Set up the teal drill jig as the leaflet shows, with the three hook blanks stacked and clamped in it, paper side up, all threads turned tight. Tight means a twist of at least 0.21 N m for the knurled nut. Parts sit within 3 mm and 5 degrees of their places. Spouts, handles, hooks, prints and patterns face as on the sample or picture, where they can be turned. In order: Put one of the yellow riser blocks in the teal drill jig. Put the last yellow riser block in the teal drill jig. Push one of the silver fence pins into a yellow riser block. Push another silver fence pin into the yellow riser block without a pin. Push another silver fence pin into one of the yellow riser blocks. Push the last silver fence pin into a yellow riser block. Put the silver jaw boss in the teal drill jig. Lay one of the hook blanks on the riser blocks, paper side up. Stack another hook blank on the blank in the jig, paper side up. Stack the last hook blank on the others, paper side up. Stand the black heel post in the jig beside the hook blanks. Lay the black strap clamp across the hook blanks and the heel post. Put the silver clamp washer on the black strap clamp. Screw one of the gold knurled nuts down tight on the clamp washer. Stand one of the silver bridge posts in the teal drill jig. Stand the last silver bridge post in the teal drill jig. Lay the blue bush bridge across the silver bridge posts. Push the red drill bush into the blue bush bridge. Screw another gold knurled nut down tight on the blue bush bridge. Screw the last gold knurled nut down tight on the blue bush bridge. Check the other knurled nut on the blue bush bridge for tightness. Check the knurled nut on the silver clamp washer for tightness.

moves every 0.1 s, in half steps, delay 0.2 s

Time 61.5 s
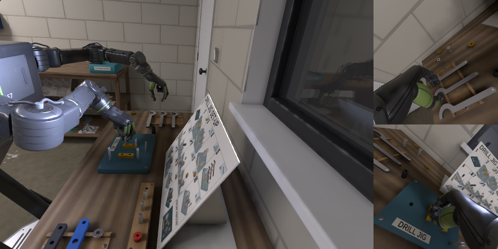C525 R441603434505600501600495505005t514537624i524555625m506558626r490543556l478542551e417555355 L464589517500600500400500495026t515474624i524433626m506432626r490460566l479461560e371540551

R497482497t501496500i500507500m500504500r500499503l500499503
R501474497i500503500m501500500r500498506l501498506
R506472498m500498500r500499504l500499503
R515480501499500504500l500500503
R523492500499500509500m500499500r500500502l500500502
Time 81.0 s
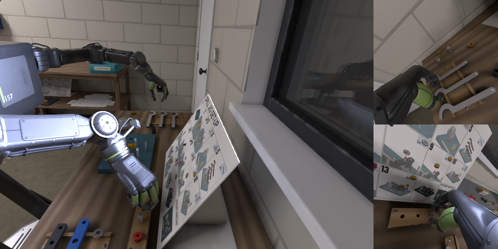C525 R473605354500600500589500454022t515529625i524565625m507565625r490541566l478539560e396540313 L464588517500600500400500495026t515474624i524433626m506432626r490460566l479461560e370540551

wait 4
Rt500506500i500495500m500495500
hold
Rt500506500i500494500m500494500
Rt500505500i500494500m500494500
Rt500505500i500494500m500494500
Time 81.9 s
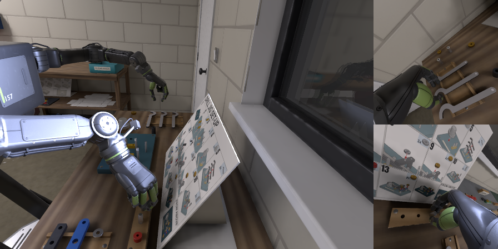C525 R473606354500600500589500454011t515534625i524560626m507560626r490541566l478539560e396540313 L464588517500600500400500495026t515474624i524433626m506432626r490460566l479461560e370540551

Rt500501500i500494500m500499500
Rt500503499m499498499
Rt500507498i499498499m499495498l501500499
Rt501512496i499497498m499493497r500500497l501500497
Rt501510496i499498498m500494497
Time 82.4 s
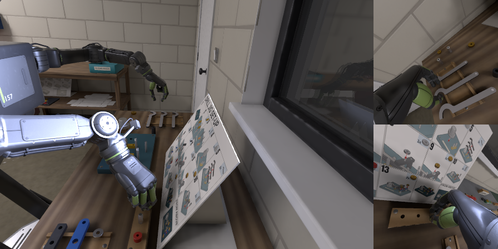C525 R473605354500600500589500454005t515536625i524554626m506558626r490541566l478539560e396540313 L464588517500600500400500495026t515474624i524433626m506432626r490460566l479461560e370540551

R497494499t500509497r500500497l501500497
R497486499r500500497l501500498
R498476501l500500498
R498470501r500500497l500500498
R498466501e501478502
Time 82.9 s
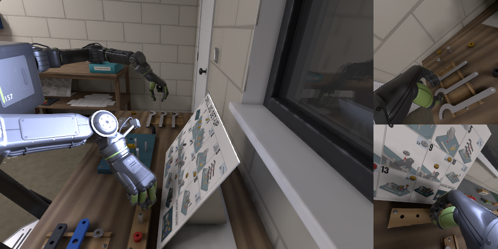C525 R473603354500600500589500454003t516538624i524554625m506557626r490540561l479539555e396539313 L464588517500600500400500495026t515474624i524433626m506432626r490460566l479461560e370540551

R497466503r500501497l500501498e501478502
R491466518501504502500e510484511
R481470538501512502500e520488521
R474476553500522500500t499508498r499501499l500501499
R473482556500532500500
